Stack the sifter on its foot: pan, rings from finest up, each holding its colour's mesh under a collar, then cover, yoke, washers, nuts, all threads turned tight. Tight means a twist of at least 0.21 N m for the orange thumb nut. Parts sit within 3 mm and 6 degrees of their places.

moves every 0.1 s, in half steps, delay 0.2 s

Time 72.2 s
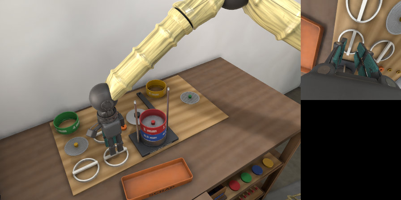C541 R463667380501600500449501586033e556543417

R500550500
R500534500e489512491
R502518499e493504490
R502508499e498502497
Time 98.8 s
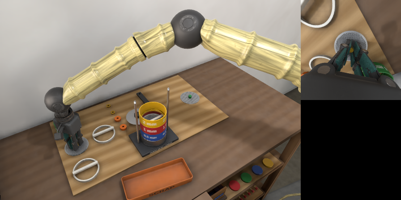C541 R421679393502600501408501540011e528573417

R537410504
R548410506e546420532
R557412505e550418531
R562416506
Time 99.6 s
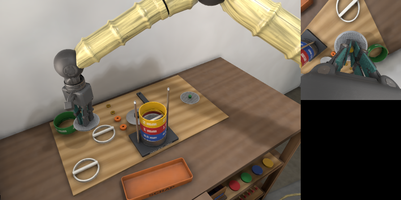C541 R440644395500600501408500540011e545544429

R578428508e569440531
R579432510e571444530
R579434510e573450533
R582438510e574456535
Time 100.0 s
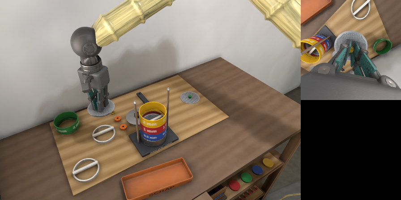C541 R456628397500600501408500540011e559530437

R584440511e577462535
R587446511e580466533
R589450510e581470535
R593462510e582476536
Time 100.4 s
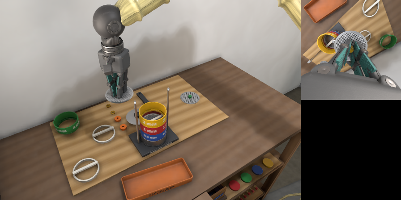C541 R474615399500600501408500540011e576520444

R594478511e581482537
R579512510
R557540505
R528548503
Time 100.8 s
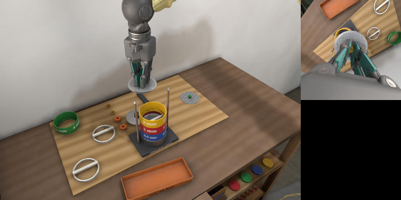C541 R494608402500600501408500540011e594515452

R510538501
R504522499
R502508499
R500500500
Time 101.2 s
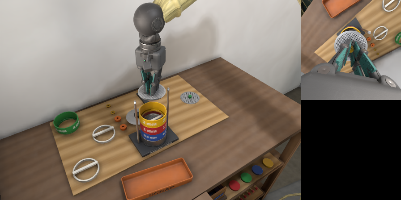C541 R499617402502600501408501540011e597516456

hold
hold
hold
R501526497
R499554498
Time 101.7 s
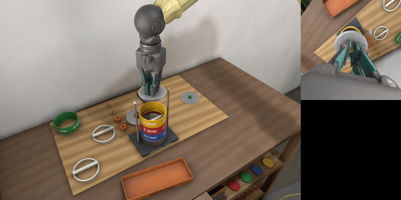C541 R500618402501600501408501540011e597517456

R499572498
R500574500
R502560499e477514498
R502544499e483508497
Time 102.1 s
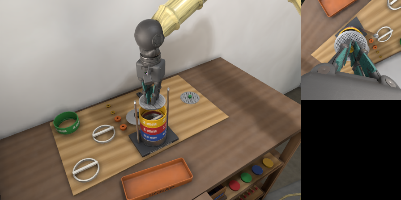C541 R499630402502600501408501540011e593520457

R502526499
R502516499
hold
R500502500
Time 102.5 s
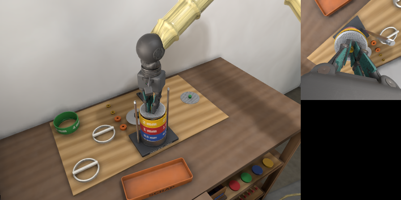C541 R500639402501600501408501540011e589522456

hold
R500502500
hold
R499502498
R501502497
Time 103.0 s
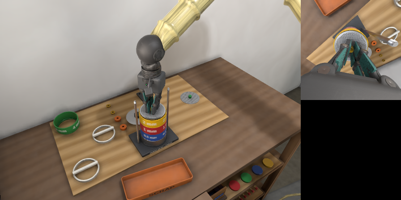C541 R500639402501600501408501540011e589523456

R502504499
hold
hold
R499498498
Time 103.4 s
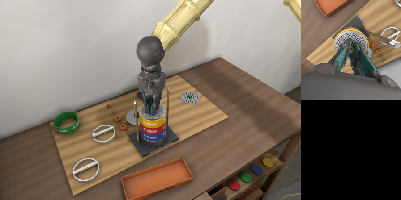C541 R500640402501600501408501540011e588523456

hold
hold
hold
R500514500
R500528500
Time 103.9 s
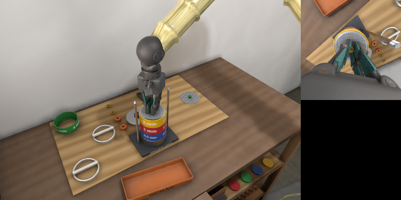C541 R500640402501600501408501540011e588523456

R500534500
R502530499
R502520499
R499510498
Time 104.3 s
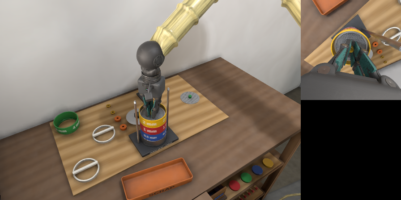C541 R500645402502600501408501540011e586525456

hold
R502500499
hold
hold
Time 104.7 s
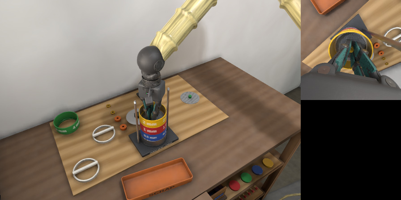C541 R500648402501600501408501540011e585526456

R499500498500500500525
hold
hold
hold
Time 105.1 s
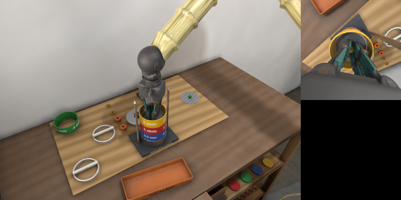C541 R500648402501600501408501540014e585526457

R500494500
R500468500
R500438500
R501412497
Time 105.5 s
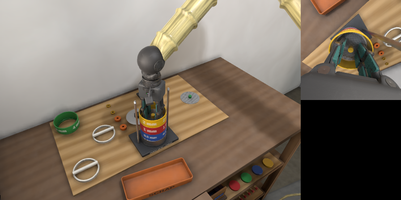C541 R500648402501600501408501540036e585526457

R501402497e540466495
R492398498500506500500
R478402500500514500500
R448428506500518500500
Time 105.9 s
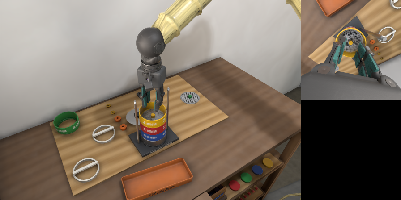C541 R500631402501600501408501540036e592520457

R421462508502520499500
R405502509501522497500
R403532510500522500497e423518460
R411550512501522502500e422524463
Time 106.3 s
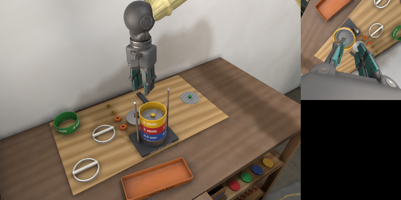C541 R489615404501600501414500551036e591516452

R416560511501520502500e423532468
R421570508501520502500e425540471
R425578507501522502500e429544470
R432584507499522503500e433548473
